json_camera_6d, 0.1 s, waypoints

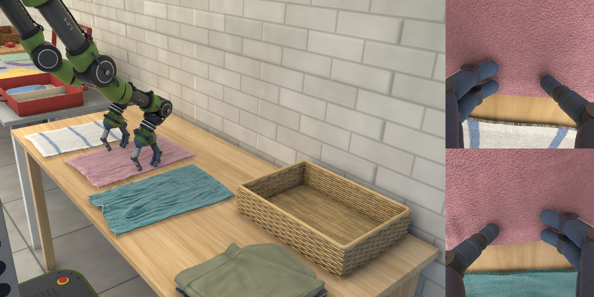R -296 64 1713, -2 91 40, 74 -26 62, 45, tips 0 -31 146, 12 30 147, -12 30 147. L -456 -12 1875, -2 91 40, -74 26 -62, 45, tips 0 31 145, 12 -31 147, -12 -30 147. Base. Camera 777, 2 -91 -41
{"right": {"position": [-0.296, 0.064, 1.713], "rotation": [-0.669, -0.312, 0.674, 0.743, -0.258, 0.618], "gripper": 0.045, "thumb": [0.000, -0.031, 0.146], "index": [0.012, 0.030, 0.147], "middle": [-0.012, 0.030, 0.147]}, "left": {"position": [-0.456, -0.012, 1.875], "rotation": [0.669, 0.312, -0.675, -0.743, 0.258, -0.617], "gripper": 0.045, "thumb": [0.000, 0.031, 0.145], "index": [0.012, -0.031, 0.147], "middle": [-0.012, -0.030, 0.147]}, "base": [0.000, 0.000, 0.000]}

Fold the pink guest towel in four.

{"right": {"position": [-0.296, 0.066, 1.713], "rotation": [-0.669, -0.312, 0.674, 0.743, -0.257, 0.618], "gripper": 0.038, "thumb": [0.000, -0.024, 0.145], "index": [0.012, 0.025, 0.147], "middle": [-0.012, 0.025, 0.147]}, "left": {"position": [-0.455, -0.009, 1.876], "rotation": [0.668, 0.311, -0.676, -0.744, 0.254, -0.618], "gripper": 0.041, "thumb": [0.000, 0.028, 0.145], "index": [0.012, -0.025, 0.147], "middle": [-0.012, -0.026, 0.147]}, "base": [0.000, 0.000, 0.000]}
